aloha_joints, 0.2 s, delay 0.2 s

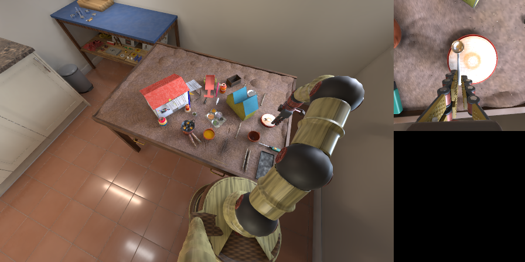R joints 29 36 30 72 0 41 -99, 613 -327 64, 1 -1 -100, 94 -35 1, 7. Torso joints 261. Base. Head 4 62. Camera 43 192 934, 46 4 -89, 7 -100 0
[0.512, 0.629, 0.528, 1.254, -0.004, 0.714, -1.722, 0.05, 0.261, 0.000, 0.000, 0.000, 0.074, 1.082]

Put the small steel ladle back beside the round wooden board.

[0.514, 0.656, 0.540, 1.246, 0.002, 0.681, -1.729, 0.00, 0.261, 0.000, 0.000, 0.000, 0.073, 1.080]
